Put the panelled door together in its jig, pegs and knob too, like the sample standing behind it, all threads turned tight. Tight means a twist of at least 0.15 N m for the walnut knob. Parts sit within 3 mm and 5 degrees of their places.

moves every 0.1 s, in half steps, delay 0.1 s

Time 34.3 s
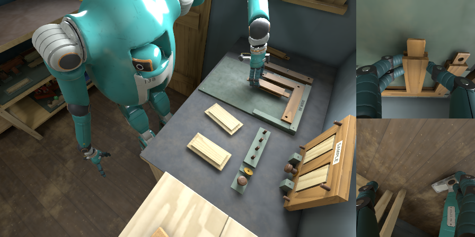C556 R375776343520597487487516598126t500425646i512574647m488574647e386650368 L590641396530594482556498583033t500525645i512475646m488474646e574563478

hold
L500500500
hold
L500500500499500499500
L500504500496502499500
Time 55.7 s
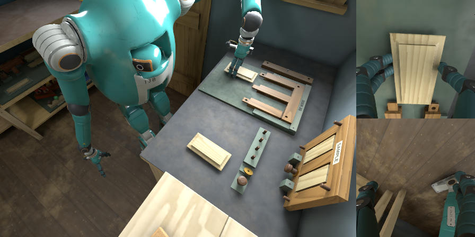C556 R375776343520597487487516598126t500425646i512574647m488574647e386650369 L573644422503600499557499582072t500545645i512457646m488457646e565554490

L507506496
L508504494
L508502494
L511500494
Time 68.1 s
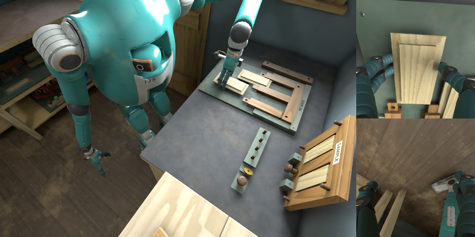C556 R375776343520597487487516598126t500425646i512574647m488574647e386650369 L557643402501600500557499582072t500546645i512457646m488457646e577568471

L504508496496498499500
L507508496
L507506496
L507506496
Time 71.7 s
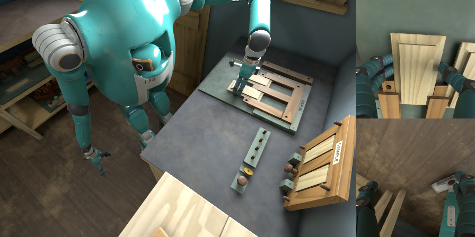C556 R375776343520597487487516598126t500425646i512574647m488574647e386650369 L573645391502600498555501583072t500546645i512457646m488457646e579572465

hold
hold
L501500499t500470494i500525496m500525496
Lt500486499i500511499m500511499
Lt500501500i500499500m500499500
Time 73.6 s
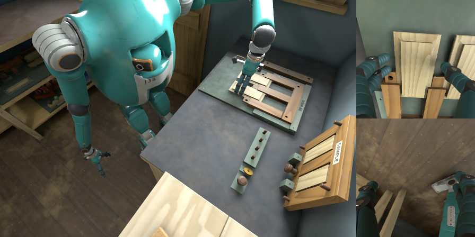C556 R375776343520597487487516598126t500425646i512574647m488574647e386650369 L575640391502600497555501583083t500550645i512450646m488451647e579569466

L576480538500502500500i500512500m500512500
L586492545501502501500t500497500i500505500m500505500
L591498546503502500500t500496500i500505500m500505500
L594500546503502500500t500496500m500503500
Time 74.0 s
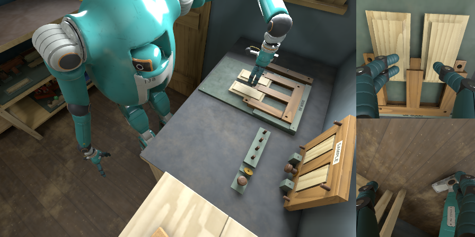C556 R375776343520597487487516598126t500425646i512574647m488574647e386650369 L590635398501600498556501583057t500539645i512465646m488464647e576565472

L594500546503504500500t500499500i500500501m500501500
L592500548t500494499i500505499m500505499
L592502548501502499500t500498500i500501500m500502500e503498494
L592502548501502499500t500495499i500504499m500504499
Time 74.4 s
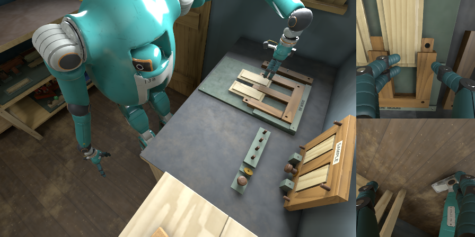C556 R375776343520597487487516598126t500425646i512574647m488574647e386650369 L613635410501600499558500582048t500533645i512468646m488468646e576565473

L591502544501502499500t500500501i500499500m500499500
L586514542503502500500
L576526538
L558530529
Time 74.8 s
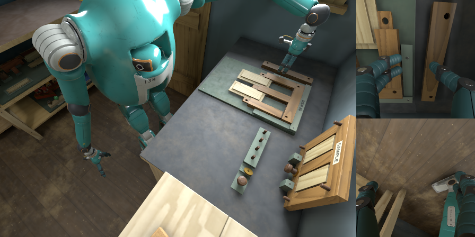C556 R375776343520597487487516598126t500425646i512574647m488574647e386650369 L630636418500600500559500581047t500532645i512469646m488469646e577567470

L537524519
L517514508
hold
L500500500
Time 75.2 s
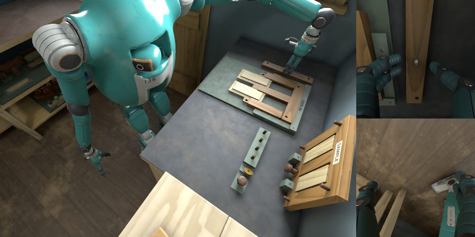C556 R375776343520597487487516598126t500425646i512574647m488574647e386650369 L639641423500600501559499581048t500533646i512468646m488468646e579572465

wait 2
L500500500
L500506500
L501514501500500497500
L501522501
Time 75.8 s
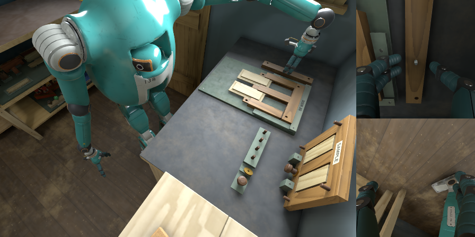C556 R375776343520597487487516598126t500425646i512574647m488574647e386650369 L639642423501600501559499581048t500533646i512468646m488468646e579572465

L501522501
L500522500
L500518500
L500514500
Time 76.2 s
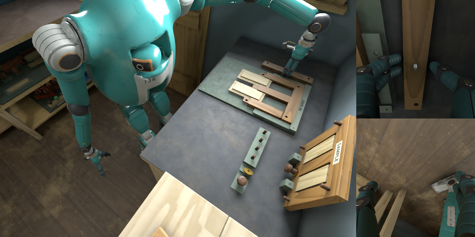C556 R375776343520597487487516598126t500425646i512574647m488574647e386650369 L639646423502600501559498581048t500533646i512468646m488468646e579574465

hold
hold
hold
Lt500495500i500504501m500504501
hold
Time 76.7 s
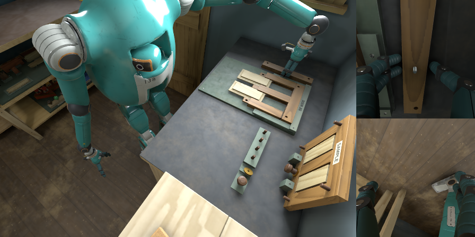C556 R375776343520597487487516598126t500425646i512574647m488574647e386650369 L640648423502600500559498581047t500533646i512468646m488469646e579575465

Lt500495500i500505500m500504500
Lt500494500i500505500m500505500
Lt500494500i500506500m500506500
Lt500500499i500502500m500501500
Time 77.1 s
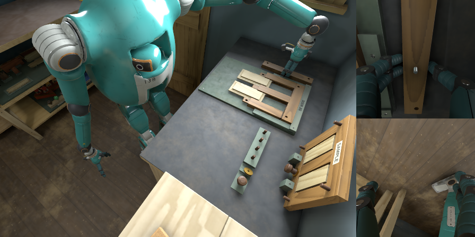C556 R375776343520597487487516598126t500425646i512574647m488574647e386650369 L639648423502600501559498581038t500527646i512472647m488473647e579575465

Lt500489496i500508497m500508497
Lt500477491i500517494m500517494
Lt500469486i500523492m500523492
Lt500470487
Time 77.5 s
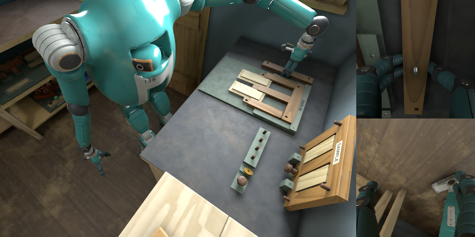C556 R375776343520597487487516598126t500425646i512574647m488574647e386650369 L639648423502600501559498581034t500525645i512474646m488475646e579575465

Lm500523492
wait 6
L500478503
L499452501
L493428502
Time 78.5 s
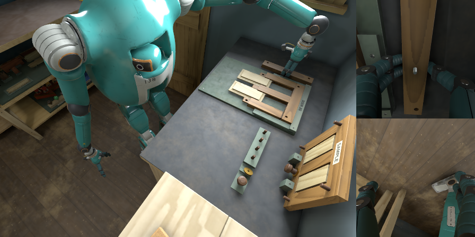C556 R375776343520597487487516598126t500425646i512574647m488574647e386650369 L639647423502600501559498581033t500524645i512474646m488474646e579574465

L480420506
L454434520
L429456529e468448569
L418476533e463444566
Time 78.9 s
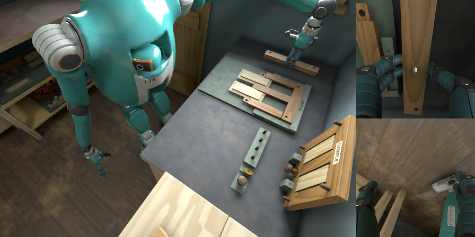C556 R375776343520597487487516598126t500425646i512574647m488574647e386650369 L634631425503600501559498581033t500524645i512474646m488474646e576566473

L419488531500500503500e462454561
L436492525
L457500517
L481494509
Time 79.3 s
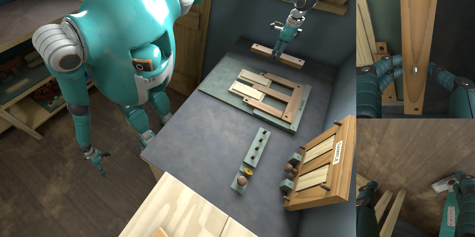C556 R375776343520597487487515598126t500425646i512574647m488574647e385650369 L618628431502600501559498581033t500524645i512474646m488474646e568556486

hold
L499500499
hold
hold
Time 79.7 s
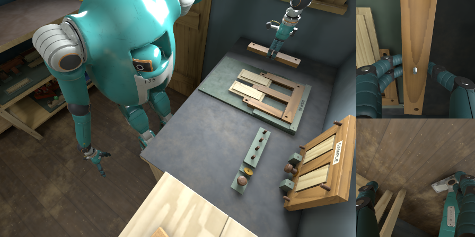C556 R375776343520597487487516598126t500425646i512574647m488574647e386650369 L615627432502600501559498581033t500524645i512474646m488474646e567554487

B501496500
B502488500
B503480501
B505474501
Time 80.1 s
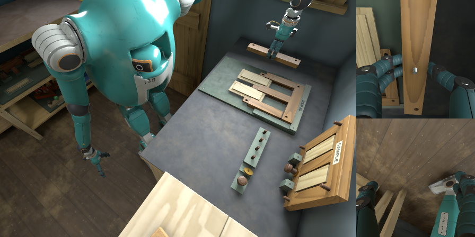C556 R373776341520597487487516598126t500425646i512574647m488574647e383650365 L614628430501600501559499581033t500524645i512474646m488474646e564554484

B506470501
B505469501
B505472501
B504477500
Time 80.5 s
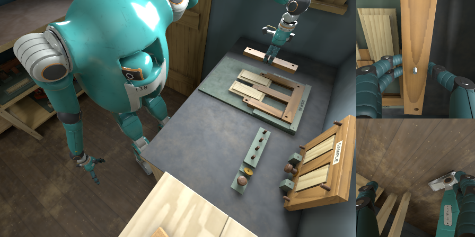C556 R366776329520597487487516598126t500425646i512574647m488574647e376650354 L606627419502600501559498581033t500524645i512474646m488474646e557554473

B503483500
B502491500
hold
B500500500
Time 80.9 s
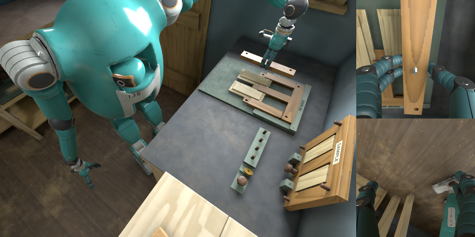C556 R363776324520597487487515598126t500425646i512574647m488574647e373650350 L602627414502600501559498581033t500524645i512474646m488474646e554554469

B500499500
B500497500
B501496500
B501495500
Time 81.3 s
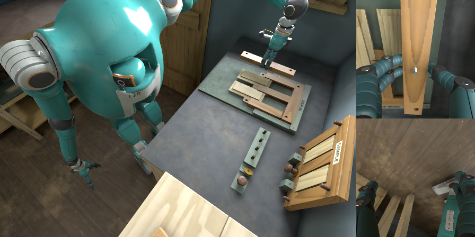C556 R362776323520597487487516598126t500425646i512574647m488574647e372650349 L602627414502600501559498581033t500524645i512474646m488474646e553554468

L501500501 B501494500
Lt500472488i500523492 B501494500
B501493501
B501492501
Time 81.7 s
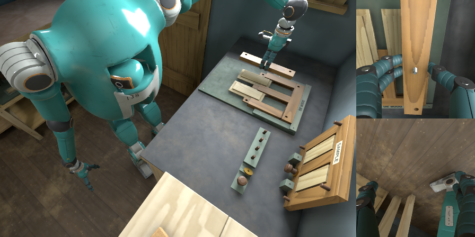C556 R361776321520597487487516598126t500425646i512574647m488574647e371650347 L601627412502600501559498581033t500524645i512474646m488474646e552554466

B502492500
B502491500
B502491500
B501491500
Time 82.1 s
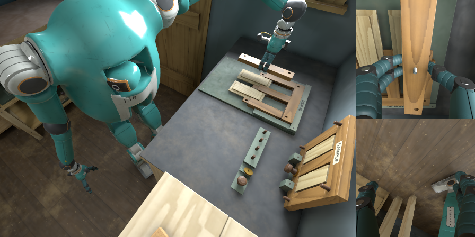C556 R359776318520597487487516598126t500425646i512574647m488574647e369650344 L599628409502600501559498581033t500524645i512474646m488474646e549554463

B501490500
B502489500
B502489501
B502490501
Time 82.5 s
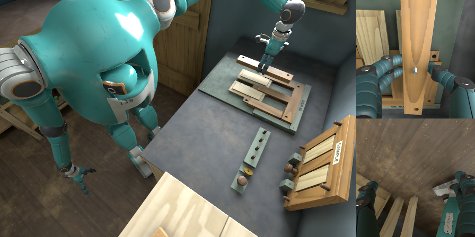C556 R356776314520597487487516598126t500425646i512574647m488574647e366650340 L596627405502600501559498581033t500524645i512474646m488474646e547554459

B502490500
B502490500
B502489500
B502489500
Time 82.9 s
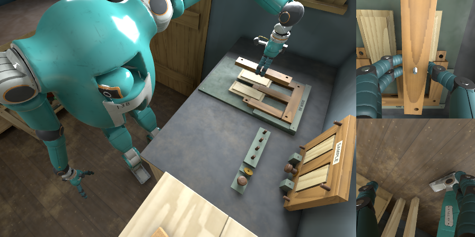C556 R354776311520597487487516598126t500425646i512574647m488574647e364650337 L594628402502600501559498581033t500524645i512474646m488474646e545554457

B502490500
B502491501
B501491501
B501492500
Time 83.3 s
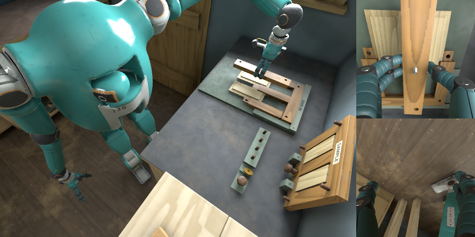C556 R352776307520597487487516598126t500425646i512574647m488574647e362650333 L591627399502600501559498581033t500524645i512474646m488474646e542554453

B502492500
B502492500
B501493500
B501494500
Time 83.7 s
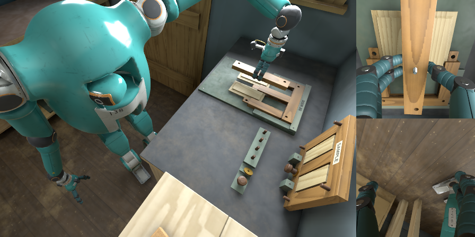C556 R350776304520597487487516598126t500425646i512574647m488574647e360650330 L589627396502600501558498581033t500524645i512474646m488474646e540554450

B501495500
B501496500
B500497500
B500498500
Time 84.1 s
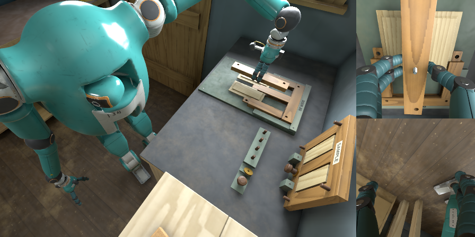C556 R348776302520597487487516598126t500425646i512574647m488574647e358650328 L588627393502600501558498581033t500524645i512474646m488474646e539554448

B500498500
hold
hold
hold
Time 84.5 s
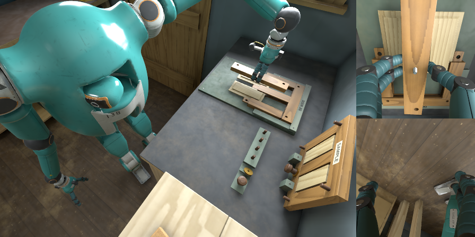C556 R348776302520597487487516598126t500425646i512574647m488574647e358650328 L587627393502600501558498581033t500524645i512474646m488474646e538554447

hold
hold
hold
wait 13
L497500503500504500500t500473489m500524491
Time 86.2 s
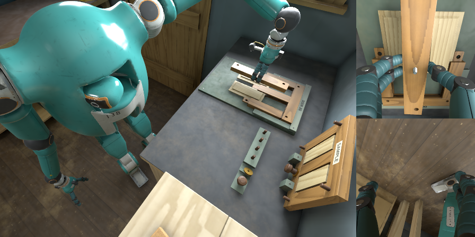C556 R348776302520597487487516598126t500425646i512574647m488574647e358650328 L587627393502600501558498581033t500524645i512474646m488474646e538554447

L496502504500510500500
L493504504500512500500
L493504504500510500500
L495504506500510500500
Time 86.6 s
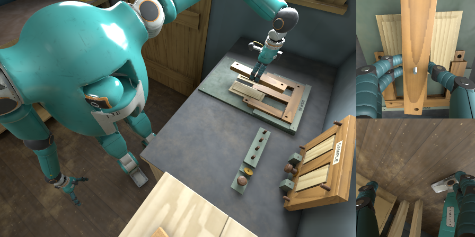C556 R348776302520597487487516598126t500425646i512574647m488574647e358650328 L586628394502600501564498577033t500525645i512474646m488475646e538554448

L496502504500512500500
L494502503500512500500
L493504504500510500500
L495504506500510500500
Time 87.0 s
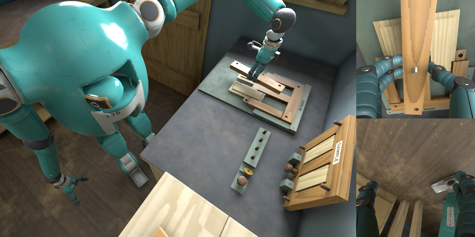C556 R348776302520597487487516598126t500425646i512574647m488574647e358650328 L585629395502600501570498571033t500525645i512474646m488475646e537553449

L495504506499510501500
L493504504499512501500
L493502504500512500500
L495502506500510500500
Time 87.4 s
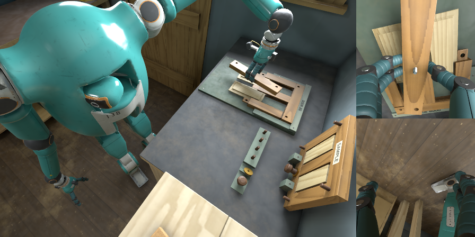C556 R348776302520597487487516598126t500425646i512574647m488574647e358650328 L584630396501600500576499564033t500525645i512474646m488475646e536552450

L495504506501510501500
L494504503501512501500
L494504503500512500500
L495502506500510500500
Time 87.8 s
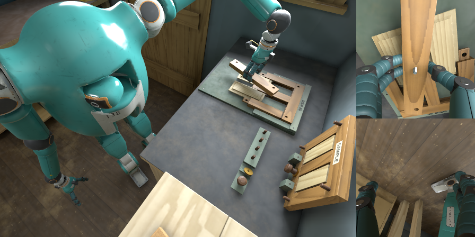C556 R348776302520597487487516598126t500425646i512574647m488574647e358650328 L583631397501600501581499559033t500525645i512474646m488475646e535552451

L495504506500510500500
L495504506500510500500
L495502506500512500500
L494502503500512500500
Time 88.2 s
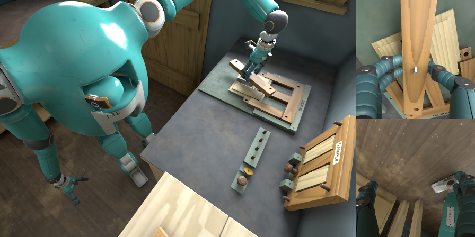C556 R348776302520597487487516598126t500425646i512574647m488574647e358650328 L582632398501600501585499552033t500525645i512474646m488475646e535551451

L494504503500510500500
L493504504500510500500
L495502506500512500500
L495502506500512500500
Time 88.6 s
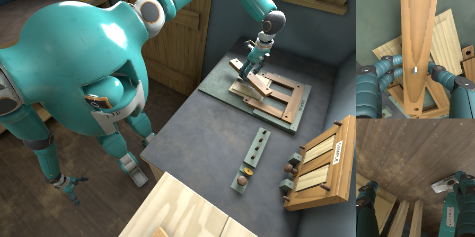C556 R348776302520597487487516598126t500425646i512574647m488574647e358650328 L580633399501600501589499545033t500525645i512474646m488475646e534550452

L496504504500510500500
L494504503500510500500
L493502504500510500500
L495502506500512500500
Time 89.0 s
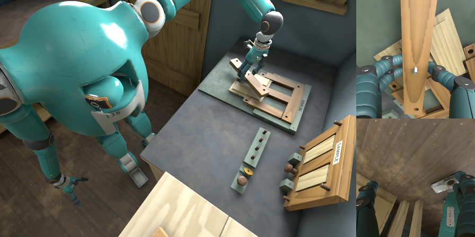C556 R348776302520597487487516598126t500425646i512574647m488574647e358650328 L579634400501600501593499537033t500525645i512474646m488475646e533550453

L495504506499512501500
L494504503499510501500
L494504503500510500500
L495504506500510500500
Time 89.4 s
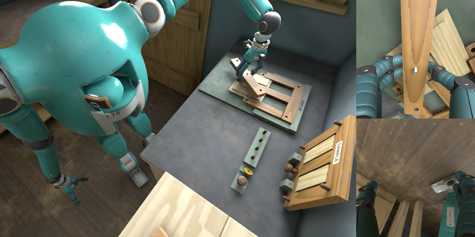C556 R348776302520597487487516598126t500425646i512574647m488574647e358650328 L578635401501600500596499528033t500525645i512474646m488475646e532549453

L495502506500510500500
L493502504500512500500
L493504504500512500500
L495504506500510500500
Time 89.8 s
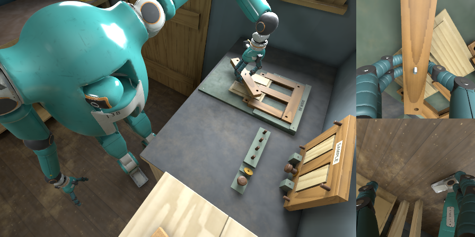C556 R348776302520597487487516598126t500425646i512574647m488574647e358650328 L577635402501600500598499521033t500525645i512474646m488475646e531548454

L495504506500510500500
L494502503500512500500
L494502503500512500500
L495502506500510500500
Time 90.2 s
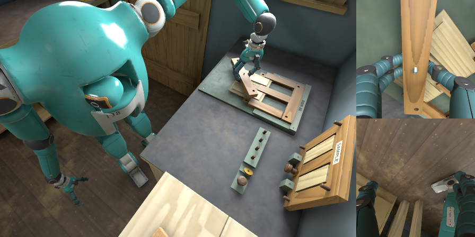C556 R348776302520597487487516598126t500425646i512574647m488574647e358650328 L575636403501600500599499513033t500525645i512474646m488475646e531547454

L495504506501510501500
L494504503500510500500
L494504503500512500500
L495502506500512500500
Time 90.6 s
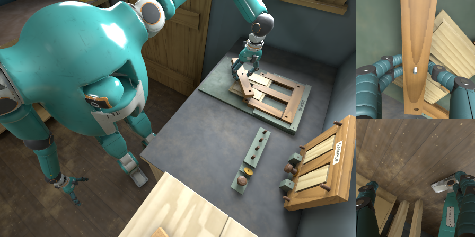C556 R348776302520597487487516598126t500425646i512574647m488574647e358650328 L574637404501600500600499505033t500525645i512474646m488475646e530547455

L495504506500510500500
L495504506500510500500
L493504504500510500500
L493502504500512500500
